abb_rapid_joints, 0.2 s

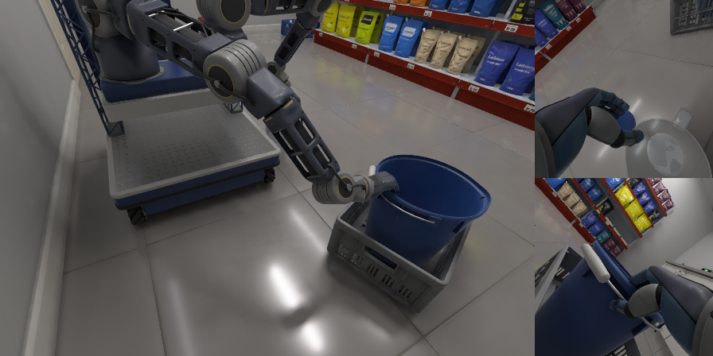R joints -30 97 8 41 -81 -49 42, 699 388 258, 4 57 -82, 6 82 57, 3, tips 12 28 104, 18 45 106, 4 41 103, -11 41 102. L joints 98 83 -31 109 -67 -63 42, 63 479 187, 22 -27 -94, -32 -93 19, 40, tips 13 -13 104, 18 -66 105, 4 -66 105, -10 -66 102. Torso joints 104. Camera 1003 -139 735, -67 36 -65, 45 89 3
T_ROB_R: MoveAbsJ [-30.5,97.0,7.9,41.0,-81.4,-48.6,42.1], vmax, fine, tool0;
T_ROB_R: g_MoveTo 2.8;
T_ROB_R: Set_thumb [12.5,28.0,104.3];
T_ROB_R: Set_index [18.2,45.3,105.8];
T_ROB_R: Set_middle [4.1,41.4,103.0];
T_ROB_R: Set_ring [-11.3,40.5,102.3];
T_ROB_L: MoveAbsJ [97.9,83.0,-31.1,108.9,-66.5,-62.7,41.6], vmax, fine, tool0;
T_ROB_L: g_MoveTo 40.0;
T_ROB_L: Set_thumb [12.8,-13.3,104.4];
T_ROB_L: Set_index [17.5,-65.9,105.1];
T_ROB_L: Set_middle [3.6,-65.9,105.0];
T_ROB_L: Set_ring [-10.3,-66.2,102.1];
Set_torso [103.5];

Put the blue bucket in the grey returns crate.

T_ROB_R: MoveAbsJ [-30.6,99.3,8.0,37.9,-81.3,-49.2,42.4], vmax, fine, tool0;
T_ROB_R: g_MoveTo 0.0;
T_ROB_R: Set_thumb [14.9,58.6,89.4];
T_ROB_R: Set_index [16.6,31.4,100.4];
T_ROB_R: Set_middle [4.3,37.3,100.8];
T_ROB_R: Set_ring [-9.3,32.1,97.5];
T_ROB_L: g_MoveTo 39.8;
T_ROB_L: Set_thumb [12.9,-13.5,104.8];
T_ROB_L: Set_index [17.5,-66.0,105.1];
T_ROB_L: Set_middle [3.6,-65.4,105.1];
T_ROB_L: Set_ring [-10.3,-66.7,102.0];
